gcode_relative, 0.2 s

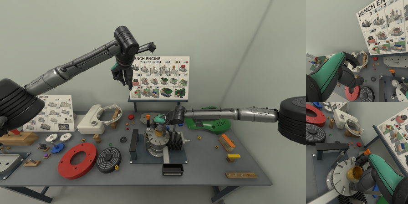R 489 -37 194, -1 -1 -100, 75 66 -2, 59, tips 15 10 124, 23 83 126, 6 83 125, -10 40 66, -21 39 59. L 545 124 471, 2 0 -100, -83 -56 -1, 41, tips 15 -19 124, 24 -75 125, 6 -75 125, -10 -40 66, -22 -39 59. Base. Head 0 35. Camera 95 0 701, 80 0 -59, 0 -100 0

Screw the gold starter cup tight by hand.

T1 G91 G1 X-0.1 Y-0.2 Z0.6 A0.1 B-0.1 C12.4 S58.6
T2 G91 G1 X0.0 Y0.0 Z0.0 A0.0 B0.0 C0.0 S41.0
